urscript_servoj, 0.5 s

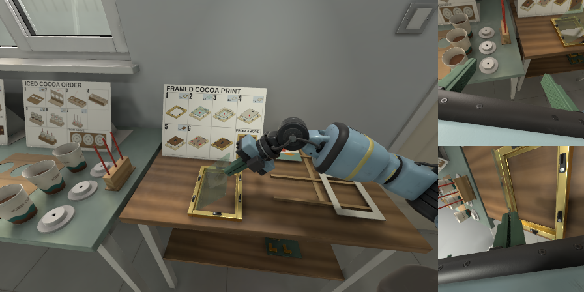R joints 93 57 -58 108 -89 58 68, 568 -192 108, 34 63 -70, -30 -64 -71, 2. L joints 51 53 20 132 -98 86 -11, 473 328 238, 67 -48 -56, -67 -72 -18, 110. Torso joints 316. Base. Camera 225 -30 472, 76 -28 -58, -35 -94 0
servoj([1.6269, 0.9913, -1.0059, 1.8818, -1.5562, 1.0050, 1.1943]) # right
rq_move(250) # right
servoj([0.8851, 0.9213, 0.3480, 2.3064, -1.7166, 1.5067, -0.1909]) # left
rq_move(0) # left
set_torso([0.316])
set_base([0.000, 0.000, 0.0000])

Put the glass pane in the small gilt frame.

servoj([1.5307, 1.0293, -1.0054, 1.8510, -1.5126, 0.9477, 1.0912]) # right
rq_move(255) # right
set_base([0.000, 0.000, 0.0001])
